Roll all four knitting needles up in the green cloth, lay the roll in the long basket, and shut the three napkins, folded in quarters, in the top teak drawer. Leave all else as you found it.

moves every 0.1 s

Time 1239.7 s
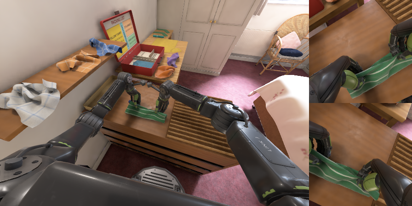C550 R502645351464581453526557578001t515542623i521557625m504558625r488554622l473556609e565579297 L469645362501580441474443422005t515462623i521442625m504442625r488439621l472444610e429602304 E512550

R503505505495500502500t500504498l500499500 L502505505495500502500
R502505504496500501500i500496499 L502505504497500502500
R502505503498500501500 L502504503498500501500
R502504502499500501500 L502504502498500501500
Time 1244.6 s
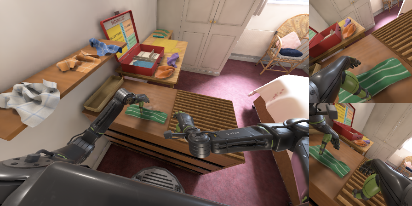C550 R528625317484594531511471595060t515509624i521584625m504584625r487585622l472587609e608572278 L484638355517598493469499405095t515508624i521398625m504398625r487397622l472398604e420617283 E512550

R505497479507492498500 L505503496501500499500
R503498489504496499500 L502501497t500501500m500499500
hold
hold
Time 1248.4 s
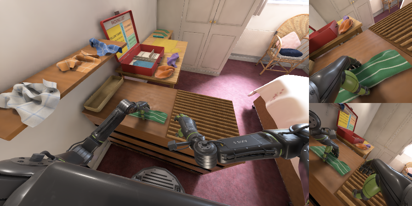C550 R529624313483592535505466594060t515509624i521584625m504584625r487585622l472587609e611573274 L484652353518598496468502405077t515496627i521405627m504403626r487405622l472404606e419620275 E512550

hold
Lt500498500m500502500r500502500l500501501
Lt500498500i500501500m500502500r500502500l500502501
Lr500502500
Li500502500
Lt500499500m500501500r500501500
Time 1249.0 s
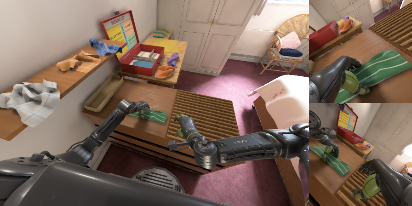C550 R529624313483592535505466594060t515509624i521584625m504584625r487585622l472587609e611573274 L484652353518598496468502405070t515492626i521409627m504405626r487407622l473406608e419620275 E512550

Lr500501500l500501500
Lt500499500m500502500
Li500501500r500501500
hold
Lt500498500r500501500
hold
Ll500501501
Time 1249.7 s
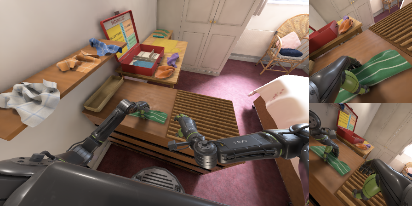C550 R529624313483592535505466594060t515509624i521584625m504584625r487585622l472587609e611573274 L484652353518598496468502405067t515490626i521410627m504407626r488409622l473407608e419620275 E512550

Lt500499499r500501500
hold
Lt500499499i500502499m500502499r500501500
Lt500498499i500503499m500504499r500503500l500502501
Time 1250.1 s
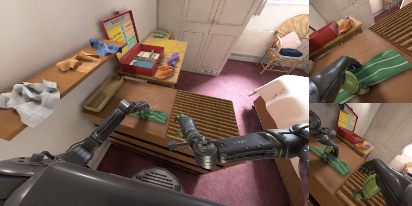C550 R529624313483592535505466594060t515509624i521584625m504584625r487585622l472587609e611573274 L484652353518598496468502405065t515489626i521411627m504407626r488410622l473408608e419620275 E512550

Lt500496499i500504499m500505500r500505500l500504501
Lt500494499i500506499m500506500r500507500l500506501
Lt500493499i500507499m500507500r500508500l500507500
Lt500492499i500507500m500507500r500508500l500507500
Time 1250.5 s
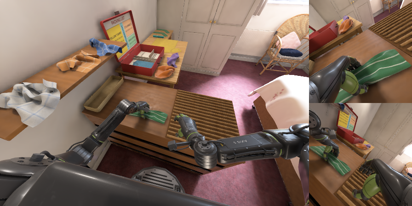C550 R529624313483592535505466594060t515509624i521584625m504584625r487585622l472587609e611573274 L484652353518598496468502405053t515485624i521418625m504415625r488416622l473416610e419620275 E512550

Lt500491499i500507500m500507500r500508500l499506500
Li500507500r500502500l499504500
Lt500488498i500508499m500506499r500502500l500503500
Lt500493499i500506500m500505500l500503500
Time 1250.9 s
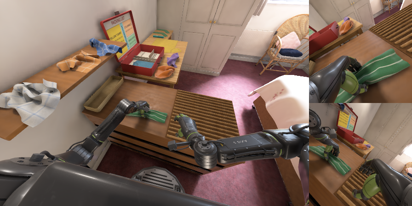C550 R529624313483592535505466594060t515509624i521584625m504584625r487585622l472587609e611573275 L484651353519598496468503405042t516479624i521423625m504421625r487420622l472422609e419620275 E512550

Lm500504500l500504500
Lt500498500i500503500m500504500r500501500l500504500
Li500504500m500504500l500503500
L499503498m500504500r500501500l500502500
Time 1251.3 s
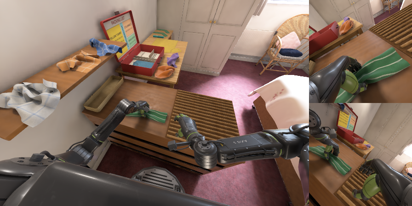C550 R529624313483592535505466594060t515509624i521584625m504584625r487585622l472587609e611573275 L485651353519598497468503405039t516478624i521425625m504423625r487422622l473427609e419620275 E512550

Lt500496500m500504500l500502500
Li500503500r500501500
Li500503500m500504500
Lt500495499i500504499m500505499r500501500l500501500
